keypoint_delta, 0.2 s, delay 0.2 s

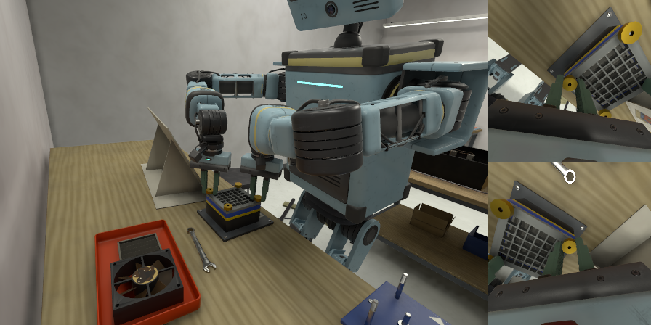R -77 342 680, 0 100 1, -99 0 16, 22. L 69 339 654, 0 100 0, -93 0 36, 22. Base. Camera 432, 3 34 94, 100 -8 0

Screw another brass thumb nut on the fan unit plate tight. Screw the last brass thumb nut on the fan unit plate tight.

R500499497478500476522500524 L500500499526500518473500480 B500500500
